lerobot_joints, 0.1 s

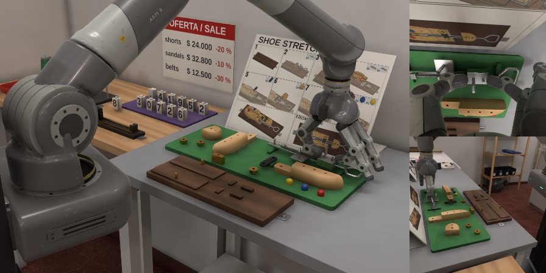R joints -10 49 -21 79 1 66 42, 711 -35 35, 0 0 -100, 27 -96 0, 34, tips 0 -30 158, 30 114 166, 0 27 160, -30 114 166. Torso joints 744. Camera -159 -745 547, 53 75 -39, 82 -57 1
{"j1.pos": -10.4, "j2.pos": 48.6, "j3.pos": -21.3, "j4.pos": 78.6, "j5.pos": 0.9, "j6.pos": 66.1, "j7.pos": 41.8, "grip.pos": 22, "thumb_x.pos": 0.0, "thumb_y.pos": -30.3, "thumb_z.pos": 157.6, "index_x.pos": 30.3, "index_y.pos": 114.0, "index_z.pos": 165.6, "middle_x.pos": 0.0, "middle_y.pos": 26.8, "middle_z.pos": 160.2, "ring_x.pos": -30.3, "ring_y.pos": 114.0, "ring_z.pos": 165.6, "t1.pos": 744.2}

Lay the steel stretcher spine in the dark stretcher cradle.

{"j1.pos": -10.5, "j2.pos": 48.4, "j3.pos": -21.4, "j4.pos": 78.7, "j5.pos": 0.8, "j6.pos": 66.2, "j7.pos": 41.8, "grip.pos": 13, "thumb_x.pos": 0.0, "thumb_y.pos": -22.8, "thumb_z.pos": 155.0, "index_x.pos": 30.3, "index_y.pos": 110.3, "index_z.pos": 167.8, "middle_x.pos": 0.0, "middle_y.pos": 14.3, "middle_z.pos": 154.6, "ring_x.pos": -30.3, "ring_y.pos": 110.3, "ring_z.pos": 167.8, "t1.pos": 744.1}
